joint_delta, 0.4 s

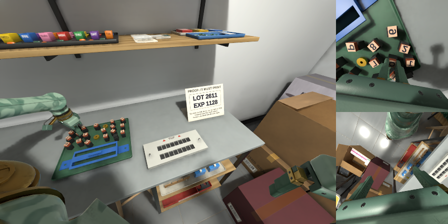R joints 109 55 -80 138 -114 121 -137, 328 -199 1057, -1 0 -100, 0 100 0, 110. L joints 60 96 -81 78 122 -73 1, 307 672 847, 1 0 -100, -3 100 0, 17. Torso joints 298. Base. Head 26 40. Camera 158 37 1343, 69 33 -64, 43 -90 0

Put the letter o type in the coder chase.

R500501500501500500500500 L504512514512503478512483 B500500500 E499500
